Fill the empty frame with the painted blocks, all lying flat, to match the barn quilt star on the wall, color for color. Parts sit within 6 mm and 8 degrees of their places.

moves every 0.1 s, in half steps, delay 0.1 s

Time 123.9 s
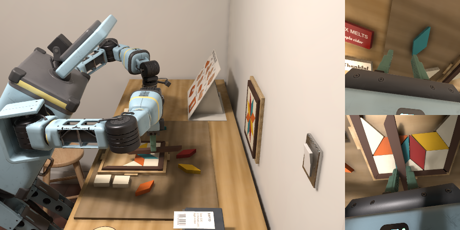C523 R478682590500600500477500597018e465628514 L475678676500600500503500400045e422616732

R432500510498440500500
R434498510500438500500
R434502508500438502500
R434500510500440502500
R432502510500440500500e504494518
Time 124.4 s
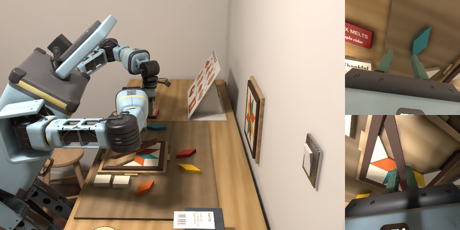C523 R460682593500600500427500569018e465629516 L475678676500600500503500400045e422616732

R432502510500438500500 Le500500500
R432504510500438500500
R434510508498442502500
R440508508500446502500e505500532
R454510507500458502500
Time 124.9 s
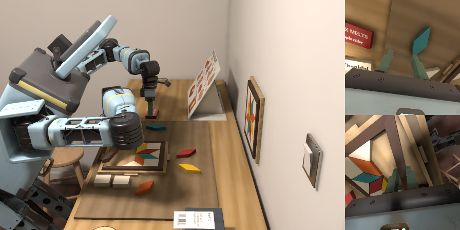C523 R441683595500600500402500518018e467629523 L475678676500600500503500400045e422616732

R474508503500474500500
R488506502500488500500
hold
hold
hold
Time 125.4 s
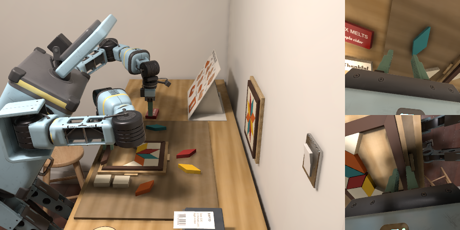C523 R436685596500600500400500501018e468629526 L475678676500600500503500400045e422616732

R500502500
R500506498
R498508498
R498510500
R502510500
R504510500
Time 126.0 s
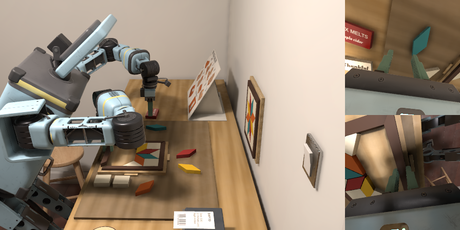C523 R436687596500600500400500501018e468631526 L475678676500600500503500400045e422616732

R506510500
R504510500
R502510500
R498510500
R496508500
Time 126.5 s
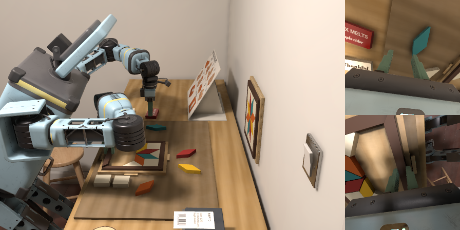C523 R436690596500600500400500501018e468633525 L475678676500600500503500400045e422616732

hold
R498502502
hold
R500500500
R500500500500500500510
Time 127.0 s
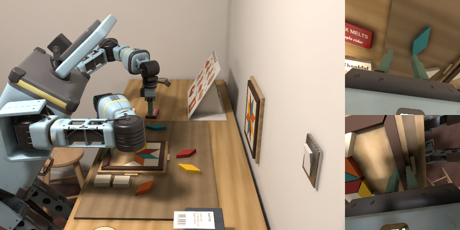C523 R436691596500600500400500502018e468633526 L475678676500600500503500400045e422616732

R500500500500500500508
hold
hold
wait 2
R500488500500500500540
R500478498500500500540
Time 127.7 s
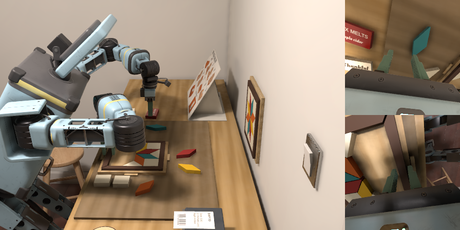C523 R436690596500600500400500502029e468633526 L475678676500600500503500400045e422616732

R504474492500508500532
R509476480500520500500
R519480462500536500500
R525484447500552500500e480484433
R530490439500562500500
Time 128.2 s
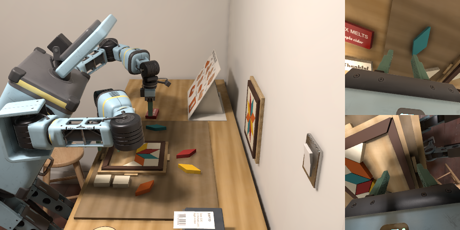C523 R439684590500600500402500521068e465629516 L475678676500600500503500400045e422616732

R530496437500564500500
R530500437500564500500
R528500435500564500500
R526500435500564500500e456496427
R524500435500564500500
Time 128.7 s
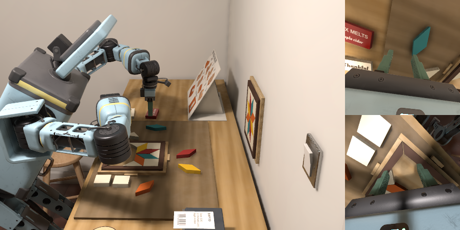C523 R447683573500600500432500573068e455629494 L475678676500600500503500400045e422616732

R524500435500562500500
R522502435500562500500
R522508435500564500500
R520512439498558500500
R515510452498542500500
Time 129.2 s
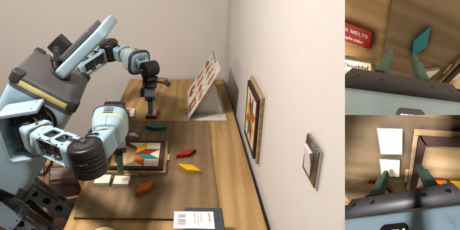C523 R453684555500600500485499599068e441632478 L475678676500600500503500400045e422616732

R509508472500526500500
R502504488500512500500
hold
hold
hold
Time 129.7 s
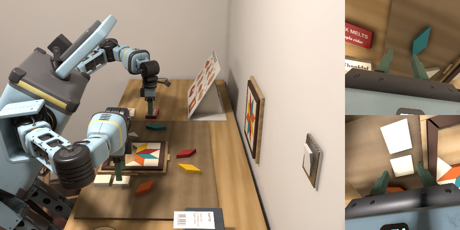C523 R454686550499600500503500600068e437633475 L475678676500600500503500400045e422616732

R502516502
R500530500e500504500
R500532500e500504500
R500522500500500498500e500508500
R500512500
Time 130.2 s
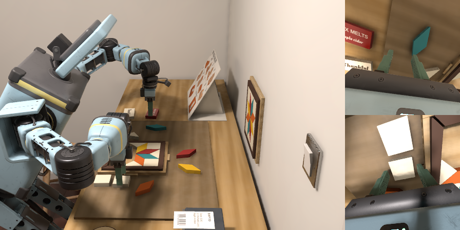C523 R454692550500600500502500600068e437634475 L475679676500600500503500400045e422616732

R500504500
hold
hold
R500500500500500500480
hold
hold
